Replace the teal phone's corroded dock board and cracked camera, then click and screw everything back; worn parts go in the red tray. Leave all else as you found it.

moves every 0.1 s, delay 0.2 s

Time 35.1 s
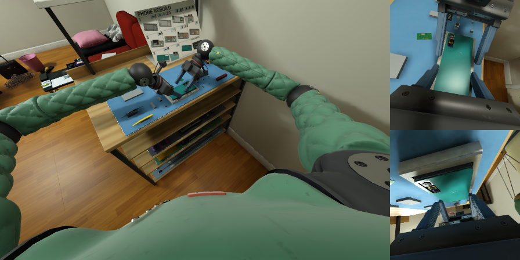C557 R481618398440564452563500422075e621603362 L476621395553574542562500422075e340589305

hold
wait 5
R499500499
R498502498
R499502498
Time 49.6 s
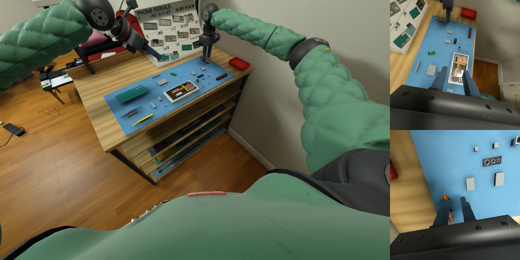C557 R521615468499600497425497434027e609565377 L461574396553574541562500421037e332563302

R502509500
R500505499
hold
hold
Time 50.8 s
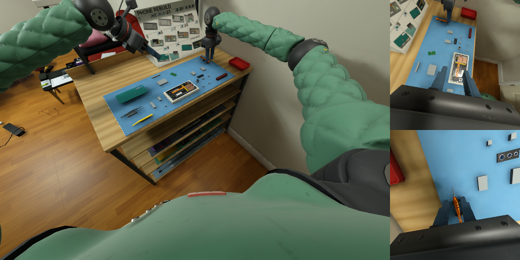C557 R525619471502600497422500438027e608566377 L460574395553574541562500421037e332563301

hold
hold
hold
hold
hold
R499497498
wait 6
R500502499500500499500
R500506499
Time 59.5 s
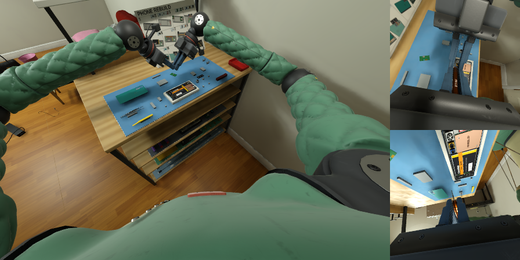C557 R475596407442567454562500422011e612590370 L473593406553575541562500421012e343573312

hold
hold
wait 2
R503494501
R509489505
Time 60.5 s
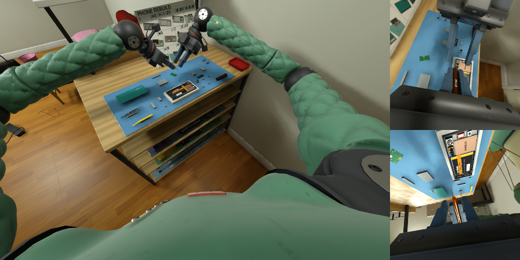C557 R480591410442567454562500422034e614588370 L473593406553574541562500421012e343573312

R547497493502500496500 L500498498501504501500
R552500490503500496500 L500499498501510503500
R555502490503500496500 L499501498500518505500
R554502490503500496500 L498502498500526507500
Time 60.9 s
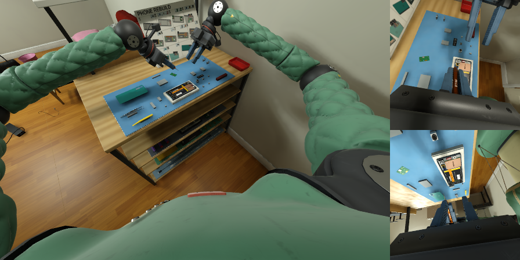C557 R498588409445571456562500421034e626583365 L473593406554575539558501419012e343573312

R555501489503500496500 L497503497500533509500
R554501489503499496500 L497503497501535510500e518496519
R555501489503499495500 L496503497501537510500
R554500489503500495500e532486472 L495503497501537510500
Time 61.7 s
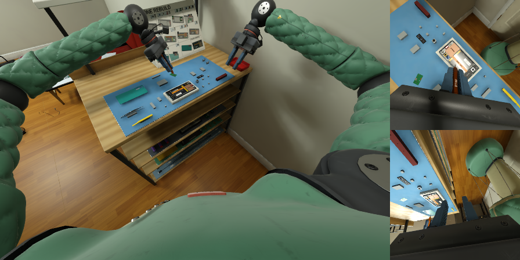C557 R545591401454581464562500421034e660573339 L470596405545589489466506406012e353569324

R549500490503500496500 L492505494506537508500e520492516
R541500491502500496500 L492505492508537506500e514495511
R530500493502500497500 L493506491509536504500e509496507
R521500495 L493506490509536502500
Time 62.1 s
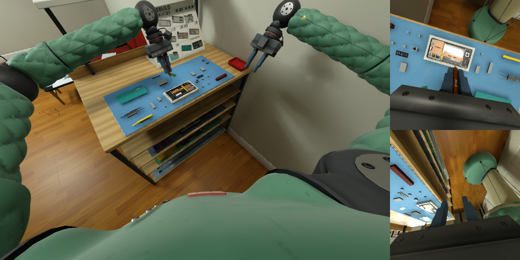C557 R567592397458585467562500421034e672567324 L467599403523594476421504439012e361564331

R513499497501500499500 L494506489510536501500
R507499498 L495507489510537500500
L495506489510537500500e499501499
L495506490510535501500e496499497
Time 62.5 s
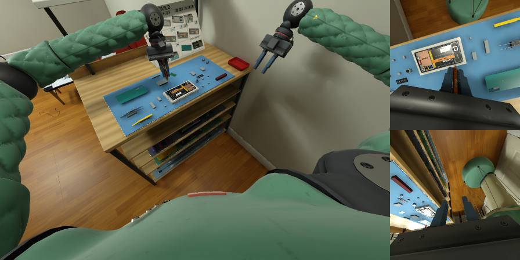C557 R576592396460586469562500421034e677563316 L465602399509598481401507490012e361563332

R500498499 L495505490510534500500e496499497
L497505491509531500500e495502496
L497503493507525500500e498502498
L498503494505519500500
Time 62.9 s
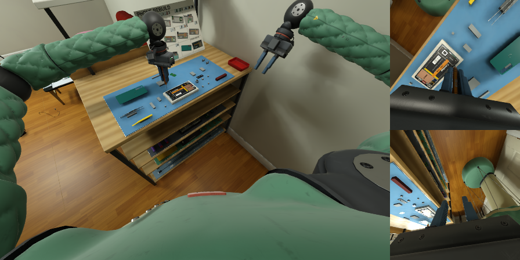C557 R576592396460586469562500421034e677563316 L463605395501600493409504541012e358562330

L498505496503511500500
L499508497502506500500
L499507498501503500500
L499505499
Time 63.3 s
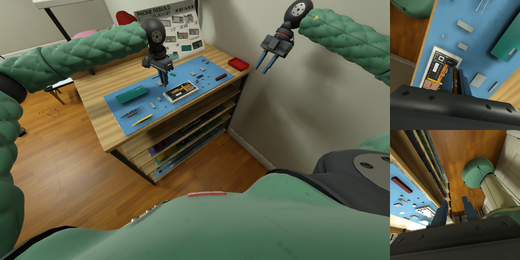C557 R576592396460586469562500421034e677563316 L462608394500600500422500562012e355563328

R499498498
L500500498
hold
hold
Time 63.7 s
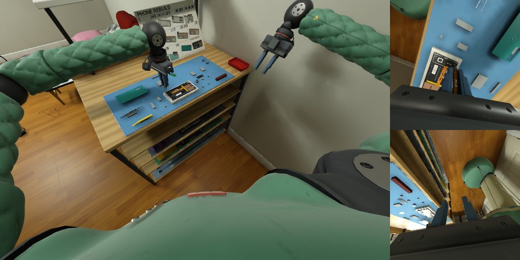C557 R576592396460586469562500421034e677563316 L462610394500600500423499564012e355564327

hold
hold
R499498499
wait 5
R499498499 L500499500500501500500
L501500500500503500500
L500500499500507500500
R499498498 L500499499500512500500
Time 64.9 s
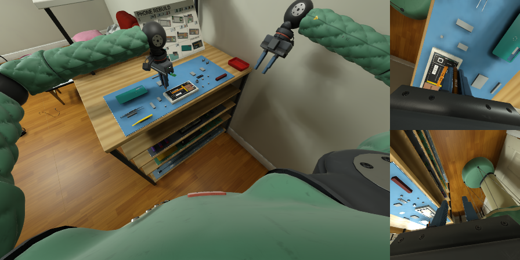C557 R576592396460586469562500421034e677563316 L463610394500600500423500564012e355564327

L499498499500515500500
L499498499500515500500
L499498499500509500500
hold
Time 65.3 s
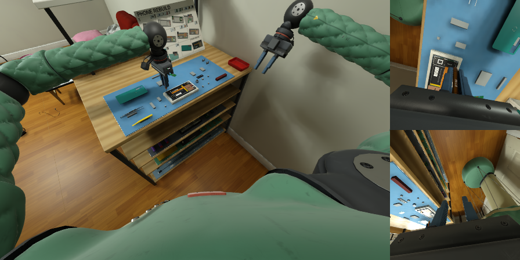C557 R576592396460586469562500421034e677563316 L463611394499600500435500576012e356564327

hold
L500501498
L501503498501495499500
L500502498501476499500
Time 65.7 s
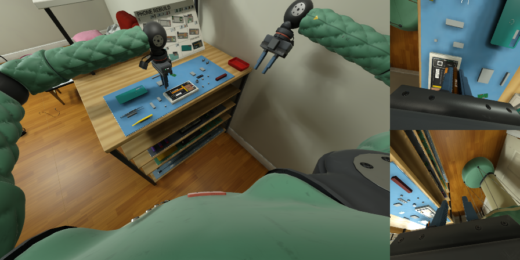C557 R576592396460586469562500421034e677563316 L463611394499600500441500581012e356564327

L500502499500456500500e503506502
L500502499500446500500
L500502499500443500500
L500502498500444499500e504509502
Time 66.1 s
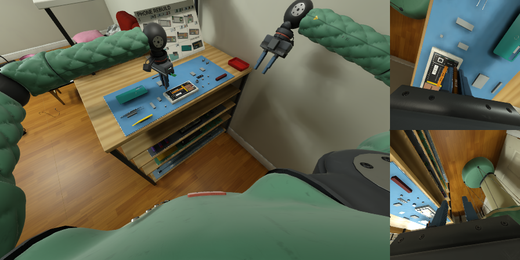C557 R576592396460586469562500421034e677563316 L463611394500600501418499557012e356565328

L499502498501444499500
L499502498501444499500
L500502499500443500500
L500502499499445500500e507508504
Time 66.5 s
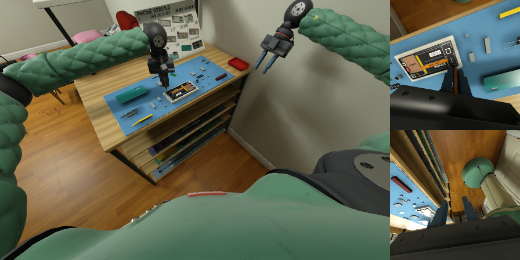C557 R576592396460586469562500421034e677563316 L463611394499600501403499478012e356567328

L500502499500444499500
L500502498501444499500
L499502498501445500500
L500502499500444499500e505510502
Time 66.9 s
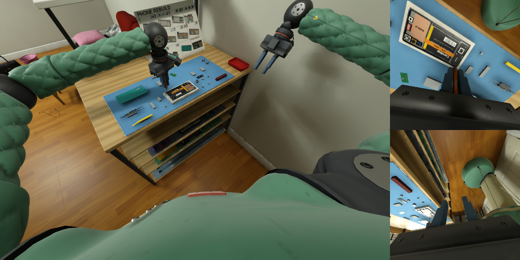C557 R576592396460586469562500421034e677563316 L463611394498600500452499412012e357570328

L500502499500444499500
L500502499500443499500
L500502498501444499500
L500502498501444499500e505512501
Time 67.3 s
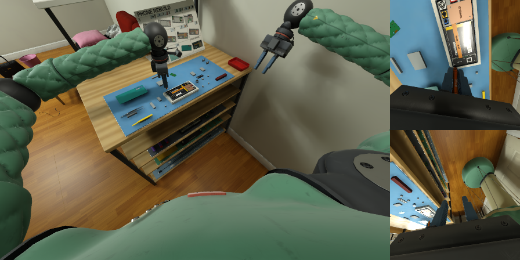C557 R576592396460586469562500421034e677563316 L463611394498600500532500405012e358573328

L500502499500444499500
L500502499500444499500
L500502499501444500500e505512501
L500502499501443500500
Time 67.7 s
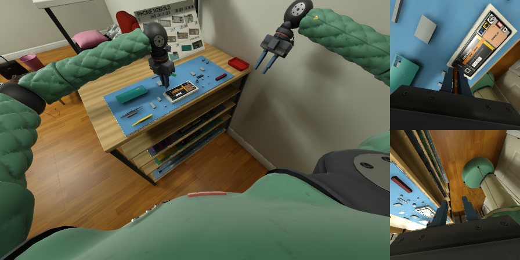C557 R576592396460586469562500421034e677563316 L463611394499600499591501459012e358577328

L499502499501443499500
L499502499501443499500e504514499
L499502499501444499500
L500502499500445500500
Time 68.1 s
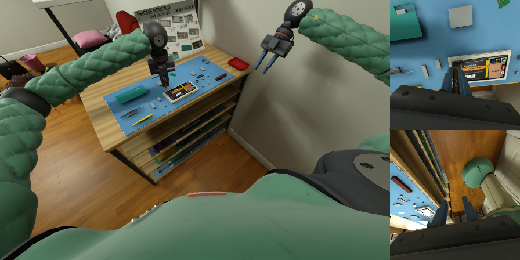C557 R576592396460586469562500421034e677563316 L463611394499600499592501540012e359581327

L500502499500445500500e507513501
L500502499501443500500
L499502498501446499500e505514499
L499502498501460499500e502502501
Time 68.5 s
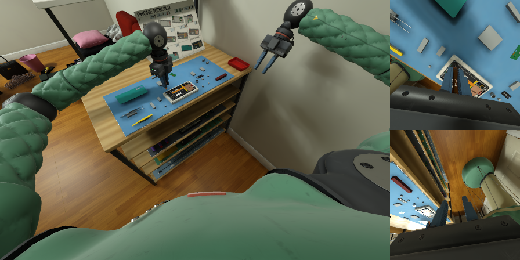C557 R576592396460586469562500421034e677563316 L463611394499600499533501594012e361585327

L499502499500476499500e498490502
L500502499500489500500
L500502499500496500500
hold
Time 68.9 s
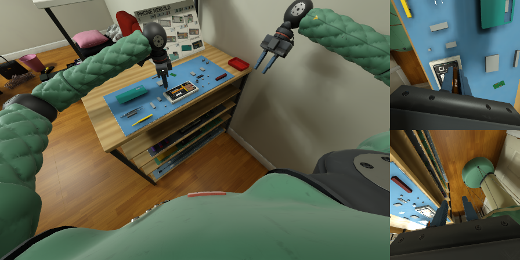C557 R576592396460586469562500421034e677563316 L463611394500600500475500597012e360585327

hold
L499499499500504500500
L499497498500511500500
L499496498500528499500e500493502
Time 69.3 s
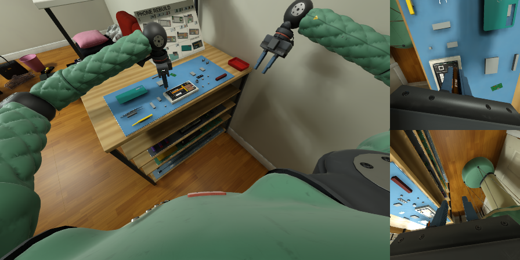C557 R576592396460586469562500421034e677563316 L463611394500600500471500596012e360584327

L500496499500545499500e500489503
L500497499500553500500e501489504
L499499498500555500500
L499498499500555500500
